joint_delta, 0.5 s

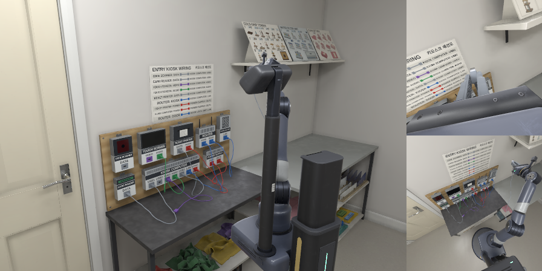R joints 35 20 36 39 57 -32, 597 -227 705, 97 -4 -23, -4 -100 0, 15. Torso joints 442. Base. Camera -827 844 820, 85 -46 -27, -48 -88 0

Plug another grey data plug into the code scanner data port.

R509500449553465494485 B500500500
